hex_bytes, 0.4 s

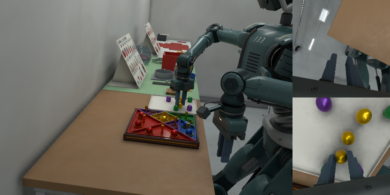R 205 486 1399, 1 100 0, 88 -1 47, 24. L 241 395 731, 0 100 0, -13 0 99, 20. Base. Camera 517, 2 32 95, 100 -8 0

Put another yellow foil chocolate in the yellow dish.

6F863756D8057FC78BCD4800800800800800800D14800800800
